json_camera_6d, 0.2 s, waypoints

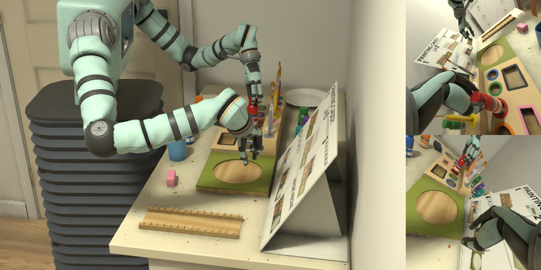R 120 59 1373, 4 90 44, 68 -35 65, 12, tips 13 22 104, 13 56 106, 5 36 62. L 155 -112 1692, 3 90 44, -29 -41 86, 20, tips 13 -23 105, 18 -56 105, 3 -55 105. Base. Camera 780, -3 -90 -44
{"right": {"position": [0.120, 0.059, 1.373], "rotation": [-0.735, -0.272, 0.621, 0.677, -0.346, 0.650], "gripper": 0.012, "thumb": [0.013, 0.022, 0.104], "index": [0.013, 0.056, 0.106], "middle": [0.005, 0.036, 0.062]}, "left": {"position": [0.155, -0.112, 1.692], "rotation": [-0.956, 0.156, -0.250, -0.293, -0.412, 0.863], "gripper": 0.020, "thumb": [0.013, -0.023, 0.105], "index": [0.018, -0.056, 0.105], "middle": [0.003, -0.055, 0.105]}, "base": [0.000, 0.000, 0.000]}

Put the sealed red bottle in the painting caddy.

{"right": {"position": [0.120, 0.059, 1.373], "rotation": [-0.735, -0.272, 0.621, 0.677, -0.346, 0.650], "gripper": 0.011, "thumb": [0.013, 0.022, 0.105], "index": [0.012, 0.056, 0.106], "middle": [0.005, 0.037, 0.063]}, "left": {"position": [0.155, -0.108, 1.695], "rotation": [-0.955, 0.166, -0.245, -0.293, -0.409, 0.864], "gripper": 0.005, "thumb": [0.014, -0.033, 0.102], "index": [0.018, -0.049, 0.103], "middle": [0.003, -0.052, 0.104]}, "base": [0.000, 0.000, 0.000]}
